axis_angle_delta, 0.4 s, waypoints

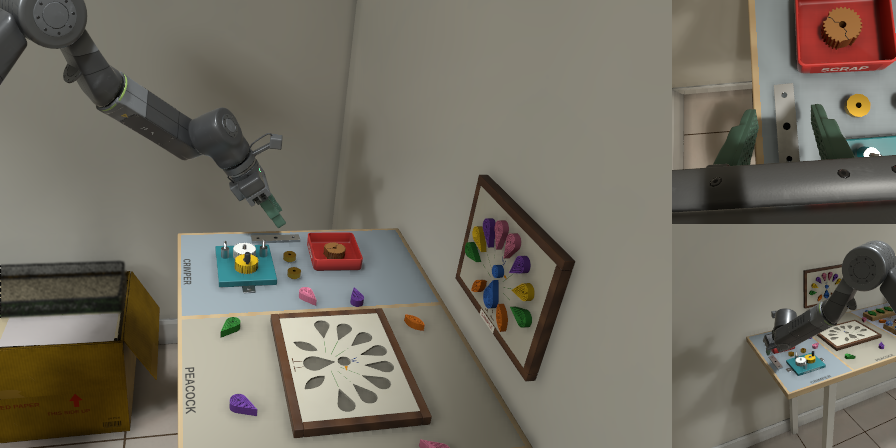R 646 452 62, 55 15 -82, 27 -96 0, 49. Camera 771 -696 680, 0 88 -48, 99 5 10

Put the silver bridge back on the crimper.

position: 0.0 0.0 -1.6; rotation: 0.62 -0.79 -0.03 0.4
